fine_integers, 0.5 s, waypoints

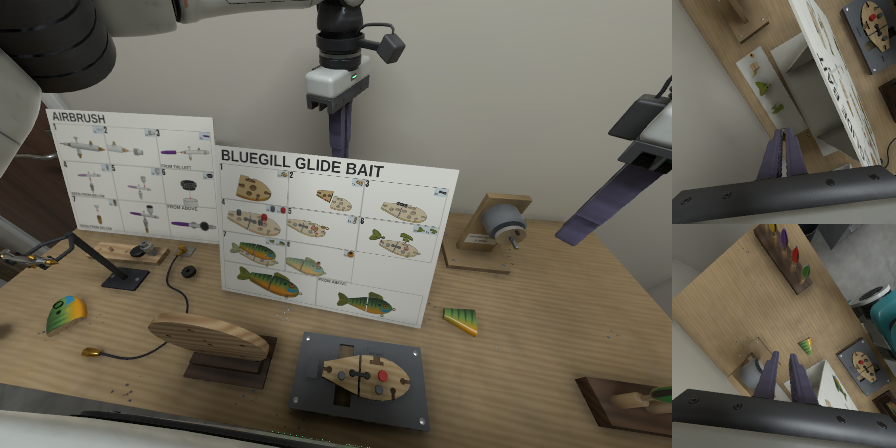R 400 -295 228, -1 0 -100, -69 72 0, 19. L 574 52 215, 6 -1 -100, -92 40 -6, 7. Base. Head 7 46. Camera 150 10 457, 69 8 -72, 12 -99 0
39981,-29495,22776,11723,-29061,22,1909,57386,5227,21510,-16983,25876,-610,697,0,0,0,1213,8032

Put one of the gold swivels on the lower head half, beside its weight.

39982,-29485,22815,11728,-29068,26,1909,49757,1608,29070,-11612,28871,-247,11,-15,4,0,1191,8039
